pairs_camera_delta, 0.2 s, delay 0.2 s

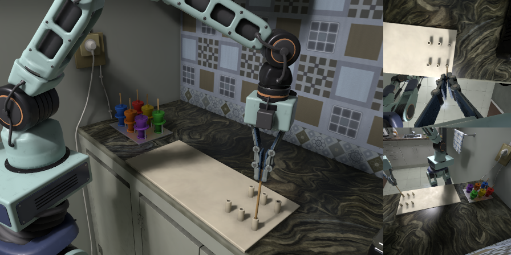R 163 101 692, -2 91 42, 89 20 -41, 4. Base. Camera 560, 2 -91 -42

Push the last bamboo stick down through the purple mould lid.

position x=-19 y=-79 z=-3 rotation rx=+0.0 ry=+0.0 rz=+0.1 grip=-4 | base forward=+0 left=+0 turn_left=+0.0
